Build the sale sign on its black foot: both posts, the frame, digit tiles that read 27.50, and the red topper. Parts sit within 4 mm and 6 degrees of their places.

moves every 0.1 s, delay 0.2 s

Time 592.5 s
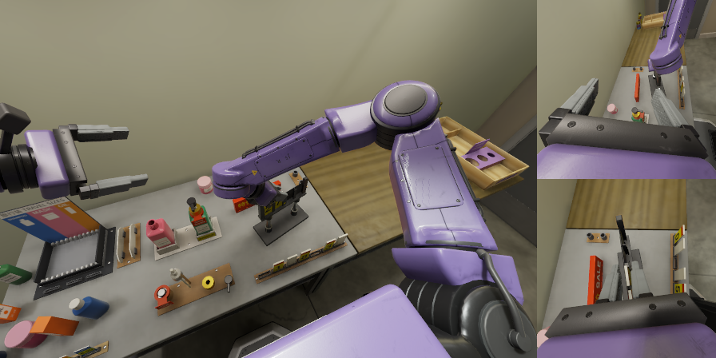C550 R510630343554576538558500418032e556552326 L437571322565544562547541422094e371559211

hold
R500489500
R500479498
R502472486500502500500
R505473471500505500500
R508482453500508500500
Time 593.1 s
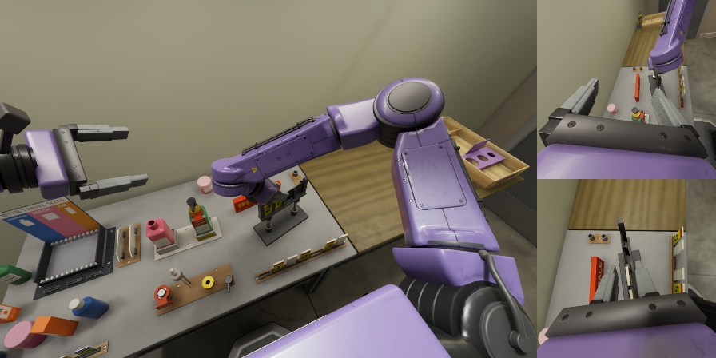C550 R510625342554576537558500418032e557549325 L437571322565544562547541422094e371559211

R511493440500511500500
R512506432500512500500
R512519430500513499500
R511534437500512499500
R509548447499510499500
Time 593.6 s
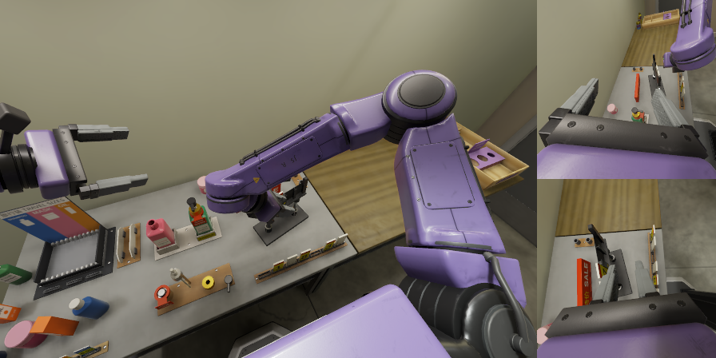C550 R514623321558576531547500412032e557549325 L437571322565544562547541422094e371559211

R507558462499507500500
R504561476499505500500
R503553487
R502540494
R500524497
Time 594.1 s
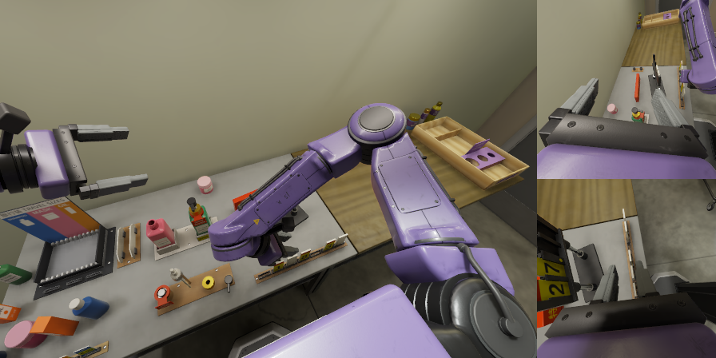C550 R516645306561575524537500407032e550567329 L437571322565544562547541422094e371559211

hold
hold
R500501500
hold
hold
